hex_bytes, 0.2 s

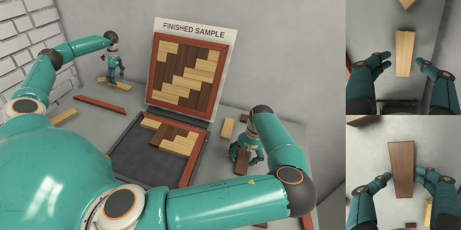R 299 660 485, 0 100 0, -93 0 37, 53, tips 0 -35 145, 12 34 147, -12 34 147. L -295 628 1000, 0 100 -1, 42 1 91, 53, tips 0 36 145, 12 -34 147, -12 -34 147. Base. Camera 680, 2 66 75, 100 -3 0

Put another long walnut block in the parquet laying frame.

7FF801808800800800A988008228008007DE8008007DE80080080080080080080093A800800800800800800800800800800800800
